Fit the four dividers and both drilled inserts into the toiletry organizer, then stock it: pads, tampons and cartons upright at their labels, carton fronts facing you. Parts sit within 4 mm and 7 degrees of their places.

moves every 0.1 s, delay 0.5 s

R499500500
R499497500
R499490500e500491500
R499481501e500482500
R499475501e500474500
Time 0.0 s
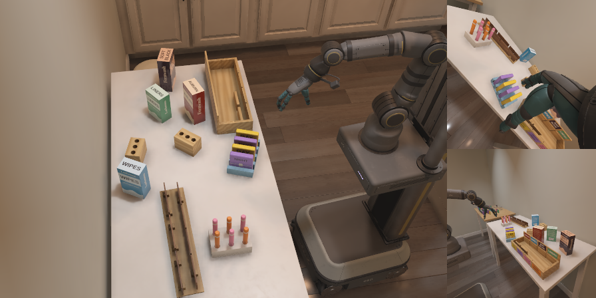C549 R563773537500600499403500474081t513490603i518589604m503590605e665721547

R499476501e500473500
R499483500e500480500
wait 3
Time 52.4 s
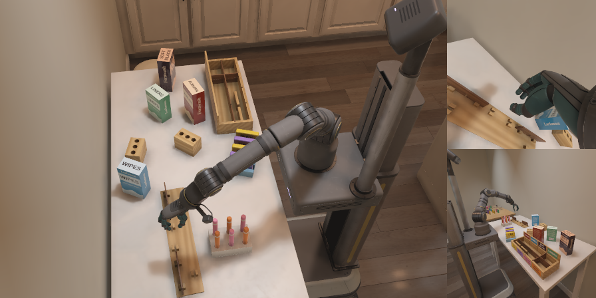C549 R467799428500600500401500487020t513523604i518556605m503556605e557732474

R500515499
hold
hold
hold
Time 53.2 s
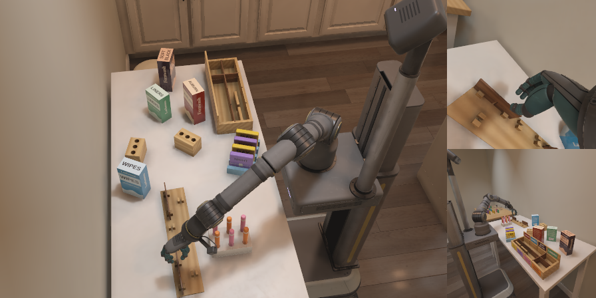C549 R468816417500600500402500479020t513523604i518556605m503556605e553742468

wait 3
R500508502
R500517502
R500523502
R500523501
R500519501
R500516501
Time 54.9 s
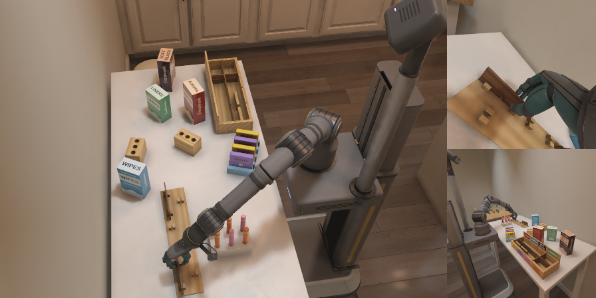C549 R468827418500600500402500479020t513523604i518556605m503556605e552747466

Rt500504500i500495500m500495500
Rt500504500i500495500m500494500
Ri500495500m500495500
Rt500504500i500494500m500494500
Rt500504500i500494500m500494500
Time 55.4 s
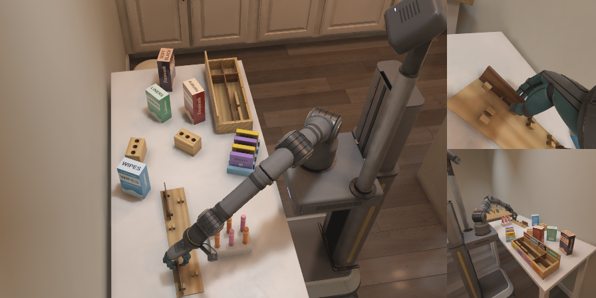C549 R468827418500600500402500479016t513525604i518553605m503553605e552747466

Rt500504500
Rt500505498i500495498m500497498
Rt502517493i499488494m501494496
Rt504529485i498481490m501490494
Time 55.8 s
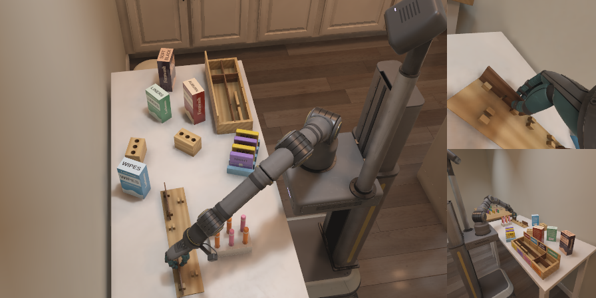C549 R468827418500600500402500479005t513529604i518547606m503546606e552747466

Rt504532482i498480488m501489493
Ri498479488m501488493
hold
hold
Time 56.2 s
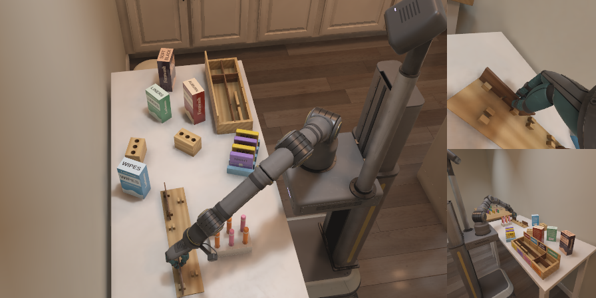C549 R468827418500600500402500479000t513531604i518543605m503544605e552747466

R499497501
R499493501
R499488501
R500484501
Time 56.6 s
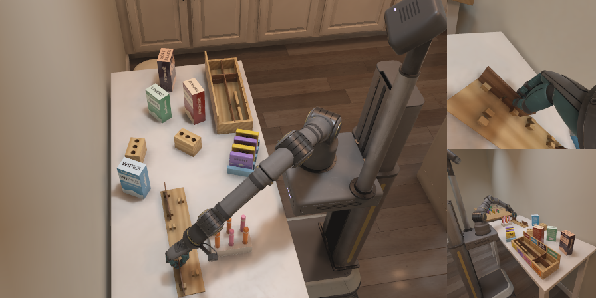C549 R468827418500600500402500479000t513533604i518543605m503543605e552747466

R500482501
R500482501
R500487501
hold
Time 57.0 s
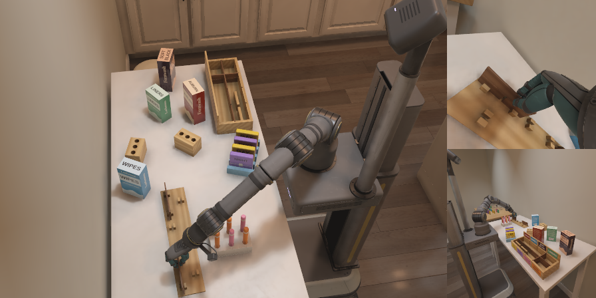C549 R468826418500600500402500479000t513533603i517543605m503543605e552746466

R500497501
hold
hold
Rt506530483
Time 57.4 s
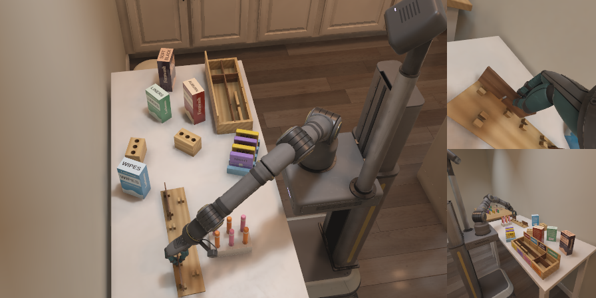C549 R468821418500600500402500479000t513533603i517543605m503543605e553743467

hold
hold
hold
hold
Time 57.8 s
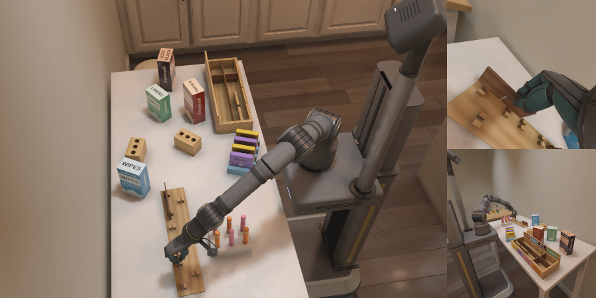C549 R468820418500600500402500479000t513533603i517543605m503543605e553743468

hold
hold
hold
hold
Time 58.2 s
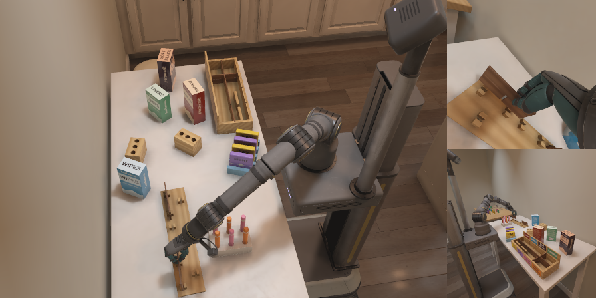C549 R468820418500600500402500479000t513533604i517543605m503543605e553743468

R499495510500497500500
R499490521500495499500
R497486539500490499500
R498485552501487498500
R497485563501483497500
R498486568501482497500
R499486571501481497500
R500486571501481497500
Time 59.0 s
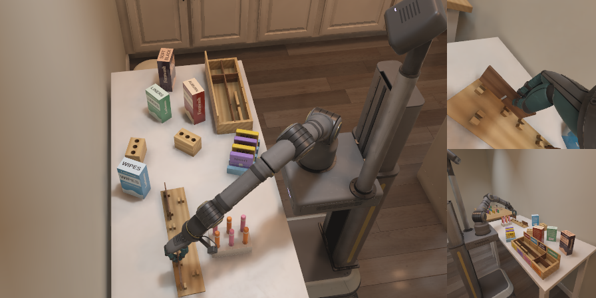C549 R468818421500600500403500476000t513533604i517543605m503543605e552739471

R502487572501480497500e495482562
R503487571502480497500e499486557
R505488572502480497500e502490552
R506489572502480497500e505492547
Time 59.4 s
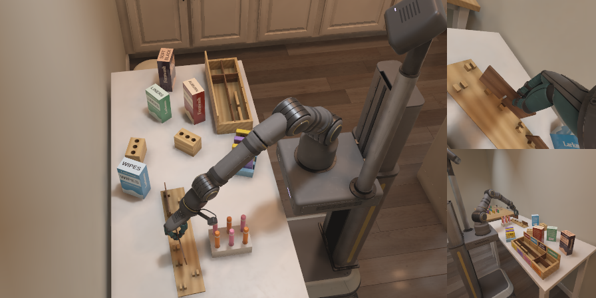C549 R467814441503600501409503459000t513533604i517543605m503543605e548727490

R509490572502480497500
R511489571502480497500
R515490570503480497500
R517490570503480497500
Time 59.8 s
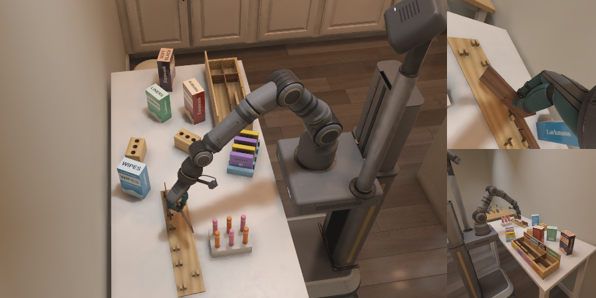C549 R468810464506600503420507440000t514533604i517543605m503543605e547721509

R520490569503480497500
R522490568503480497500
R525489567503480497500
R527490566503480498500
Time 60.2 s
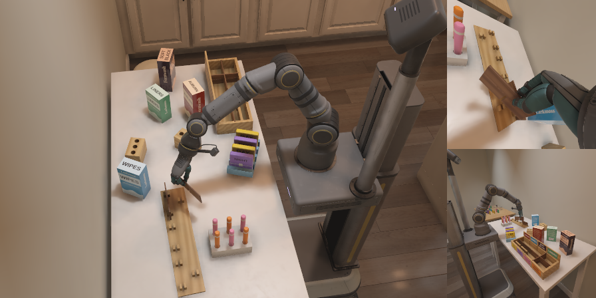C549 R471806487507599507436510424000t514533604i517543605m503543605e550720522

R530490565503480498500
R532491564504481498500
R534491563504481498500
R536491562504481498500
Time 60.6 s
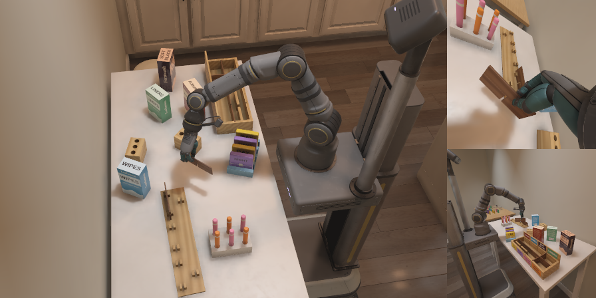C549 R478803509508599511455514412000t514533604i517543605m503543605e554718529

R538491562504480498500
R539492561504481498500
R539493558504481498500
R538494555503482499500
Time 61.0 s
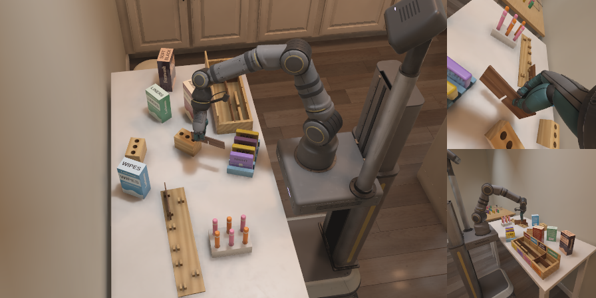C549 R487800530506599516475517405000t514533604i517543605m503543605e558717533

R534496548503484499500
R529498541503487499500
R521502530502490499500
R515504521502493499500
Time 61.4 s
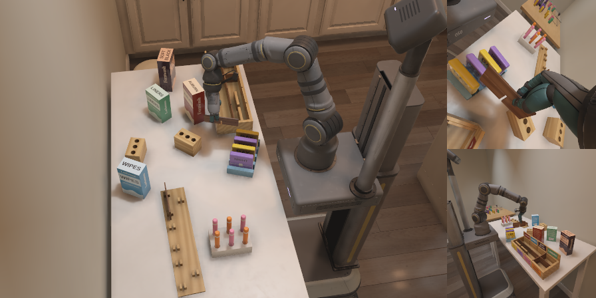C549 R498797548503598520494520402000t514533604i517543605m503543605e561717535

R508504512
hold
hold
hold
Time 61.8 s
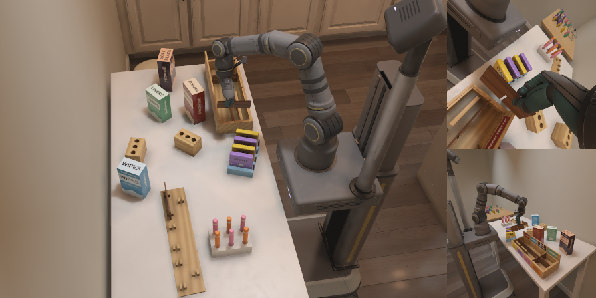C549 R510796566499597524514524404000t514533604i517543605m503543605e564717538

hold
hold
hold
R499500498
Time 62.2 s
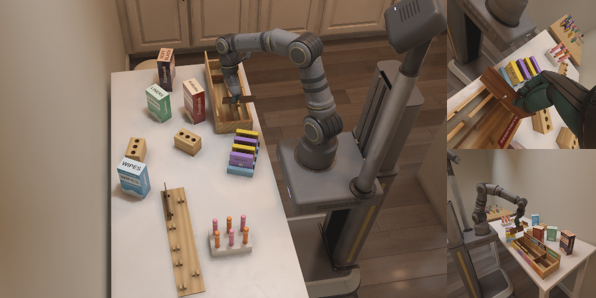C549 R513797570499597525519525405000t514533604i517543605m503543605e564717539

hold
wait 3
B500496500
B500486500
B500470500
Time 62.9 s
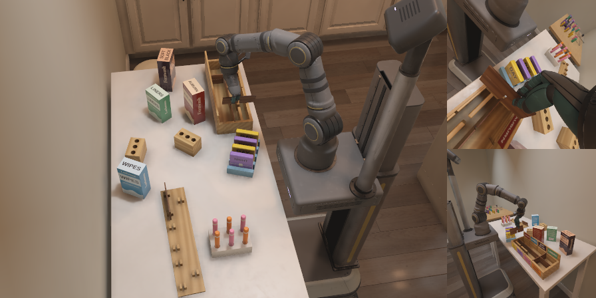C549 R513797570499597525518525405000t514533604i517543605m503543605e564717539

B501455500
B501444500
B501439499
B500438499
B500443500
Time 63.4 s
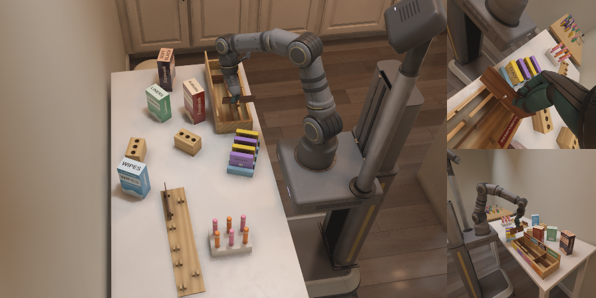C549 R513797572499597525518525405000t514533604i517543605m503543605e564717544

B501452500
B501466500
B500482500
hold
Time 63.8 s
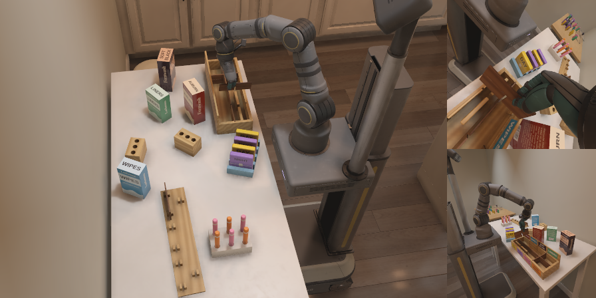C549 R509797595499597525518525405000t514533604i517543605m503543605e560717567

hold
hold
hold
hold
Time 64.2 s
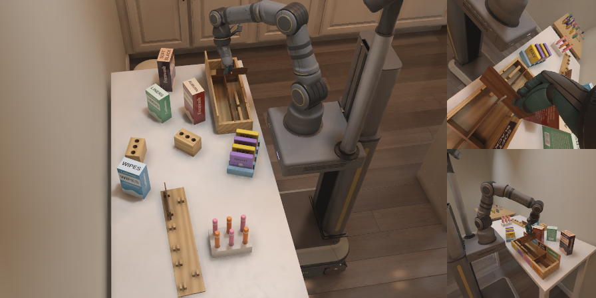C549 R506797613499597525518524405000t514533604i517543605m503543605e558717582

hold
R500512499
R499524498500499500500
R500534497
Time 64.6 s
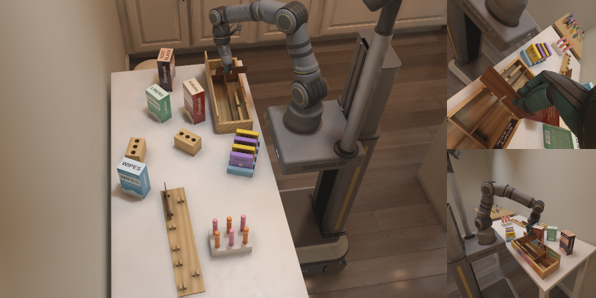C549 R507797612499597525518525405000t514533604i517543605m503543605e558717582

R499535497499498499500
R500531497
R500523498
R500514499
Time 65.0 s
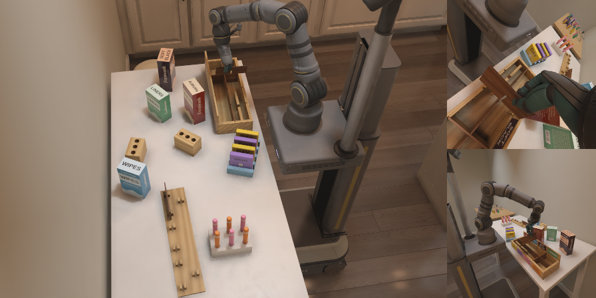C549 R507798612499597525518525405000t514533604i517543605m503543605e557718582

hold
hold
hold
hold
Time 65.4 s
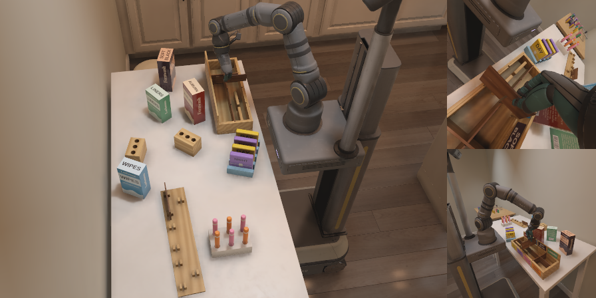C549 R507810611499597524520524405000t514533604i517543605m503543605e554720586

R498500500
R496500500
R494501500
R492501499
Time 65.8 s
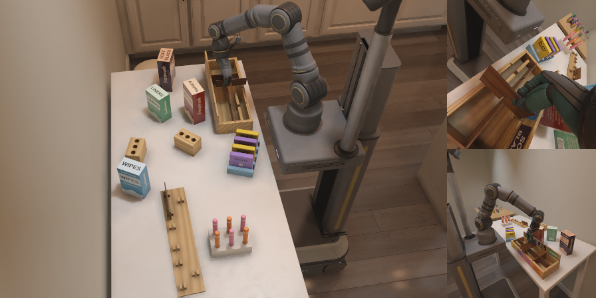C549 R507812611499597524520524405000t514533604i517543605m503543605e554721586

R492502499500500501500
R493502499
R494503499
R496504499
R498504498
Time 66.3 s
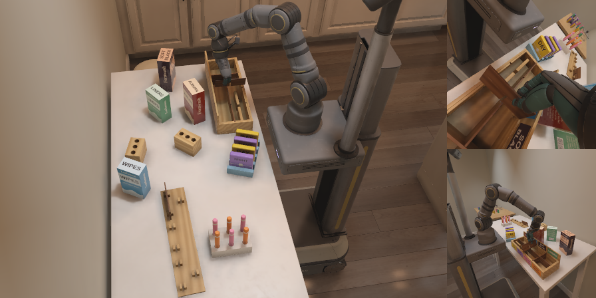C549 R505812611499597524520524405000t514533604i517543605m503543605e553721587

R499504497
R500504497
R500504497
R500503498
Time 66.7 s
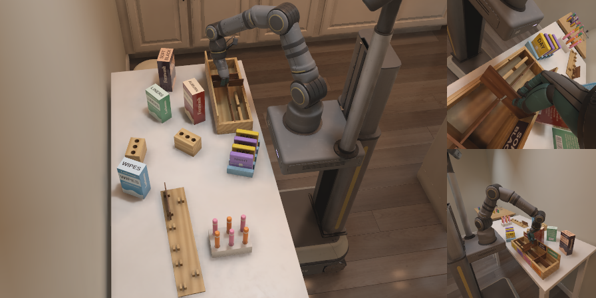C549 R503813611498597524520524405000t514533604i517543605m503543605e552722587

R500503498
hold
R500502501496500499500
R499501503491500498500
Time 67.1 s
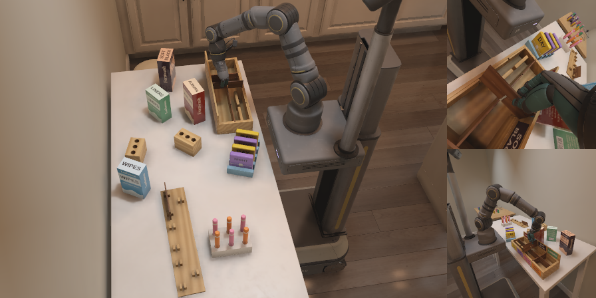C549 R503815610498597524520524405000t514533604i517543605m503543605e552722587

R499501505488500498500
R499501506487500498500
R499501504491500499500
hold
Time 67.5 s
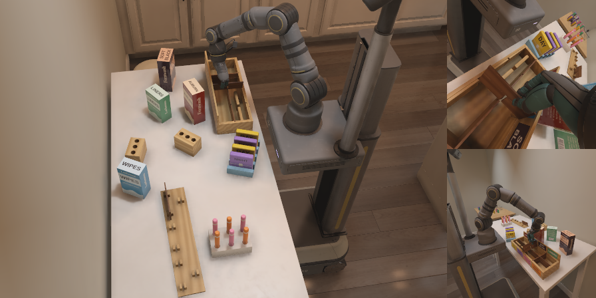C549 R503816610498597524520523405000t514533604i517543605m503543605e551722588

R499500500498500500500
R500500500
hold
hold
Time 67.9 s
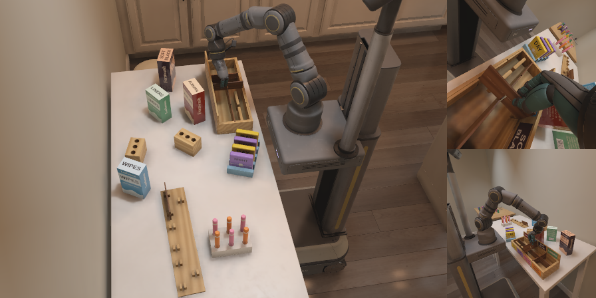C549 R503816611501599511521510403000t514533603i517543605m503543605e549727593

R499500501496500500500
R499501504489500499500
R499502506483501499500
R499503508482501498500
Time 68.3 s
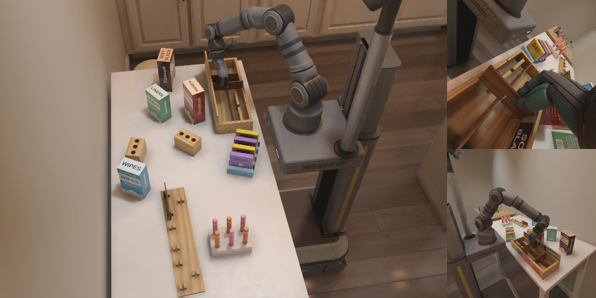C549 R503816611501600509521509403000t514533603i517543605m503543605e549727593

R499504506486500498500
R499505504
R499505501
R499506500
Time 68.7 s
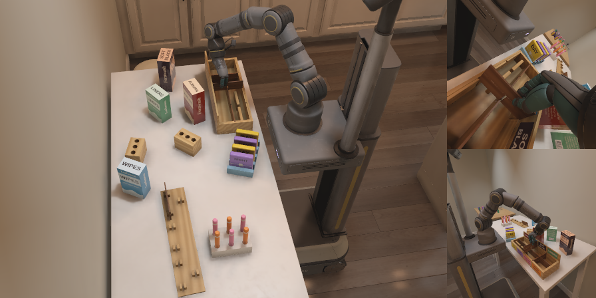C549 R503816612501600500521500402000t514533603i517543605m503543605e548731597

R499505500
R499506500
R499506500
R499506500
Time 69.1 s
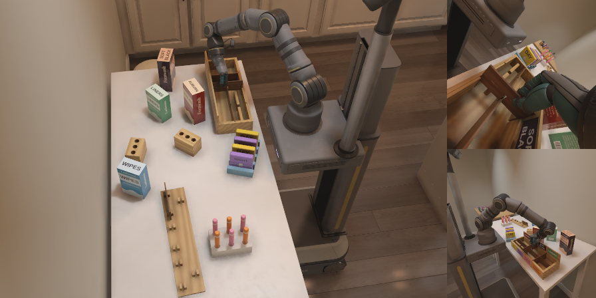C549 R503818613503599487521487403000t514533603i517543605m503543605e546737601

R500505500
hold
R501501499
R501501498
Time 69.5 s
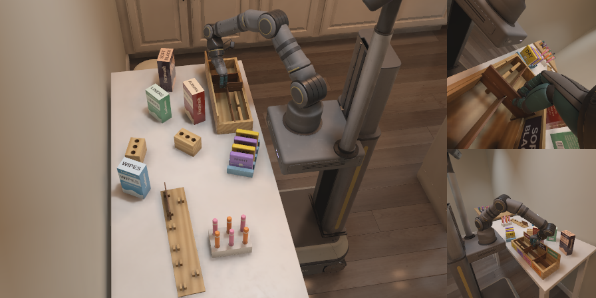C549 R503820613503599488521487403000t514533603i517543605m503543605e546738602

hold
R500502499
R499503500
R499505500
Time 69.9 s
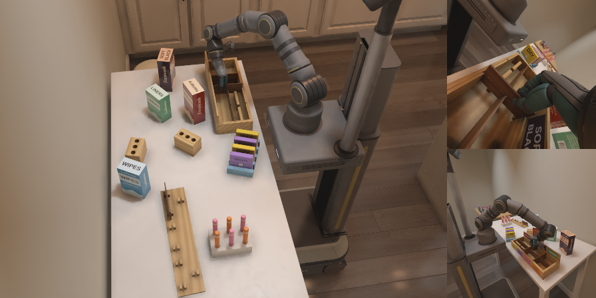C549 R503821613503599488521487403000t514533603i517543605m503543605e546738602

R499506500
R499507500
R500507500
R500507500
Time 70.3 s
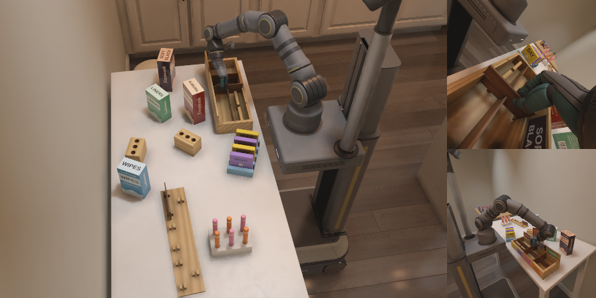C549 R503821613503599488521487403000t514533603i517543605m503543605e546738602

R500506499
R500506499
R499506499
R500507500
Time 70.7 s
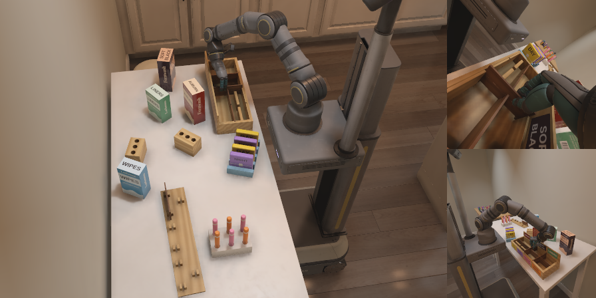C549 R503824613503599488521487403000t514533603i517543605m503543605e545739603

R499506500
R500504500
hold
hold
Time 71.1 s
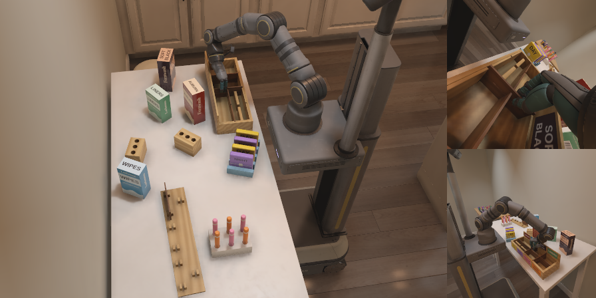C549 R503826613503599488521487403000t514533603i517543605m503543605e545740603

Rt503516493i499489495m501494497
Rt501500500i500499500m500499500
Rt500499500i500501500m500501500
Rt500499500i500501500m500502500
Rt500499499i500502499m500502499
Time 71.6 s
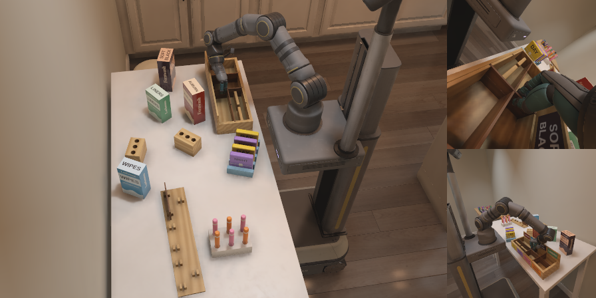C549 R503827613503599488521487403000t514533603i517543605m503543605e545741604

Rt500498500i500503500m500503500
Rt500491500i500511500m500510500
Rt499491501m500510500
Rt499494501i500507500
Rt499499501m501503500
